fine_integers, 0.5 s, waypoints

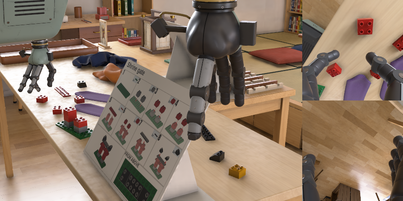R 201 -503 1115, 1 -1 -100, 82 58 1, 126, tips 0 -75 145, 23 74 147, 0 74 147, -23 74 147. L 263 598 859, 1 -1 -100, 85 53 0, 45, tips 0 32 144, 23 -99 133, 0 -30 146, -23 -100 132. Base. Camera -175 -981 1336, 47 82 -32, 87 -50 -1
20142,-50275,111511,14397,27785,-6,12610,0,-7533,14508,2303,7365,14673,0,7364,14673,-2303,7364,14674,26250,59754,85916,15236,27375,-72,4488,0,3219,14437,2303,-9861,13270,0,-3039,14634,-2303,-9983,13164,0,0,0

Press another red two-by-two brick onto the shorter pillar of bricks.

20192,-50222,111516,14402,27796,2,12610,0,-7528,14510,2303,7361,14675,0,7360,14675,-2303,7360,14675,26204,66172,85452,13376,28294,64,4508,0,3238,14439,2303,-10269,12873,0,-3035,14640,-2303,-10372,12792,0,4,-1
